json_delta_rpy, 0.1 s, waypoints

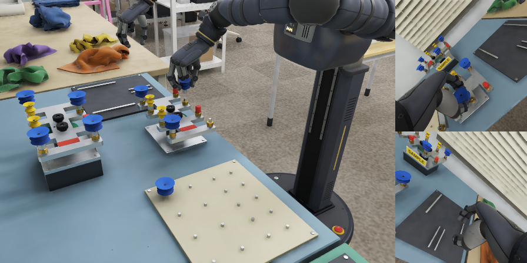R 536 -349 182, 0 0 -100, 100 0 0, 37, tips 15 21 124, 24 72 125, 6 73 125, -10 40 66, -21 39 59. L 500 -49 136, -1 0 -100, -99 17 1, 26, tips 14 -25 124, 24 -66 125, 6 -66 125, -10 -43 56, -22 -42 51. Base. Camera 934 791 547, -42 -74 -52, -87 49 1

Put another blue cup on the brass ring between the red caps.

{"right": {"position": {"x": 0.7, "y": 1.4, "z": -0.2}, "grip": 0.39, "thumb": {"thumb_x": -0.1, "thumb_y": -0.2, "thumb_z": -0.2}, "index": {"index_x": 0.0, "index_y": 0.1, "index_z": 0.0}, "middle": {"middle_x": -0.4, "middle_y": 0.1, "middle_z": 0.8}, "ring": {"ring_x": -0.1, "ring_y": -0.2, "ring_z": -0.1}, "little": {"little_x": -0.5, "little_y": 0.2, "little_z": -0.4}}, "left": {"position": {"x": -0.1, "y": -0.5, "z": -5.2}, "rotation": {"roll": -0.5, "pitch": -0.4, "yaw": 0.0}, "grip": 0.11, "thumb": {"thumb_x": 1.6, "thumb_y": -11.3, "thumb_z": -2.2}, "index": {"index_x": -0.8, "index_y": 6.4, "index_z": -1.6}, "middle": {"middle_x": 0.5, "middle_y": 5.6, "middle_z": -1.6}, "ring": {"ring_x": -0.1, "ring_y": -0.2, "ring_z": -0.4}, "little": {"little_x": 0.6, "little_y": 0.4, "little_z": 0.1}}, "base": {"forward": 0.1, "left": 0.0, "turn_left": 0.0}}
